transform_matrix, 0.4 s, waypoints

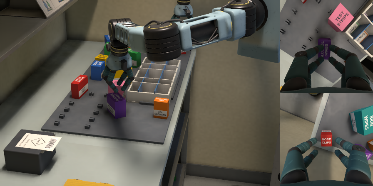R 552 -339 114, 1 0 -100, 72 69 1, 44, tips 19 -30 131, 19 30 131, -19 31 131, -19 -31 131. L 461 306 118, 13 -8 -99, -49 -87 0, 11, tips 19 14 130, 19 -14 131, -19 -14 131, -19 13 131. Base. Camera -385 1480 810, 48 -75 -45, -84 -54 0
right matrix: -0.689 0.725 0.006 0.552 0.725 0.689 0.001 -0.339 -0.003 0.006 -1.000 0.114; gripper: 0.044; thumb: 0.019 -0.030 0.131; index: 0.019 0.030 0.131; middle: -0.019 0.031 0.131; ring: -0.019 -0.031 0.131
left matrix: 0.860 -0.494 0.131 0.461 -0.487 -0.870 -0.079 0.306 0.153 0.004 -0.988 0.118; gripper: 0.011; thumb: 0.019 0.014 0.130; index: 0.019 -0.014 0.131; middle: -0.019 -0.014 0.131; ring: -0.019 0.013 0.131
base: 0.000 0.000 0.000

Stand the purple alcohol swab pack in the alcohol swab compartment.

right matrix: -0.689 0.725 0.006 0.552 0.725 0.689 0.001 -0.339 -0.003 0.005 -1.000 0.114; gripper: 0.045; thumb: 0.019 -0.031 0.131; index: 0.019 0.031 0.131; middle: -0.019 0.032 0.131; ring: -0.019 -0.032 0.131
left matrix: 0.842 -0.521 0.137 0.462 -0.515 -0.854 -0.080 0.314 0.158 -0.003 -0.987 0.118; thumb: 0.019 0.013 0.130; index: 0.019 -0.013 0.131
